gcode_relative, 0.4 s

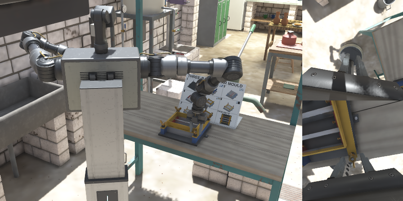R 169 -519 951, 0 1 -100, -54 -84 0, 46. L 398 199 1075, 0 0 -100, 31 -95 0, 20. Base. Camera -1426 -82 1933, 90 -10 -43, -10 -99 1

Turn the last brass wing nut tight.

T1 G91 G1 X-0.1 Y0.0 Z-1.5
